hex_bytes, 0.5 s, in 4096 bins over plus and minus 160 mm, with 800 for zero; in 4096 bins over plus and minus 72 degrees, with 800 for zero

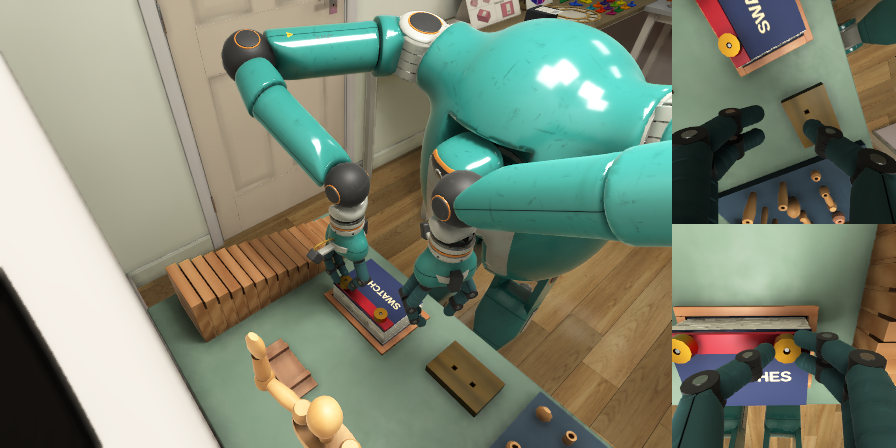R 13 634 522, 0 100 1, -66 -1 75, 16, tips 0 -16 145, 12 17 146, -12 17 147. L 153 561 394, 1 100 0, 99 -1 17, 34, tips 0 26 146, 12 -25 147, -12 -25 146. Base. Camera 1472, -1 68 73, 100 1 0

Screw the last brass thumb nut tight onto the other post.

81E8098057FF800E38FCE800800800800800800800800800800800800800800800BB4800800800800800800800800800800800800
